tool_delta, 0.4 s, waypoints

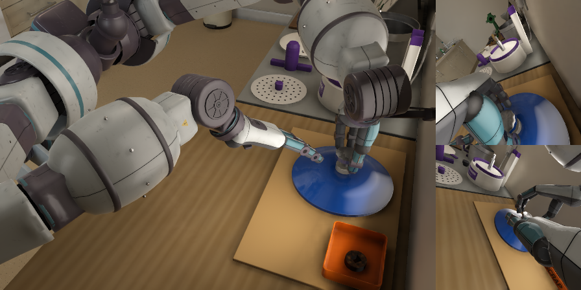R 76 608 639, 1 100 -1, 95 0 31, 35, tips 73 128 92, 38 177 120, 6 190 126. L 278 589 685, 0 100 0, -7 0 -100, 56, tips 21 -20 153, 30 -96 154, 5 -96 154. Base. Camera 676, 0 64 77, 100 1 0

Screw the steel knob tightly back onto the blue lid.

R500500500t500500500i499499499m500500500 L496502500500500500491t500495500i500504500m500504500 B500500500
